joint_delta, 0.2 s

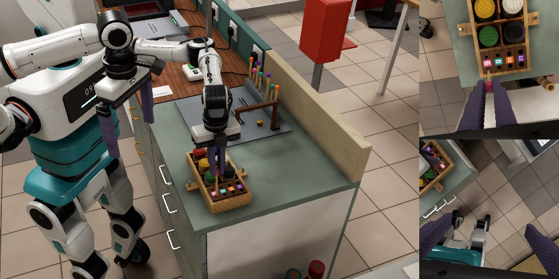R joints 152 25 -123 82 -37 100 -135, 411 -158 422, 0 0 -100, 0 -100 0, 128. L joints 96 15 -87 74 94 -95 16, 527 53 171, 2 -1 -100, 68 73 1, 14. Torso joints 399. Base. Camera 905 -733 1024, -35 68 -64, 89 45 -1

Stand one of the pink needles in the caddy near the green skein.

L482504494509487515504486 B500500500
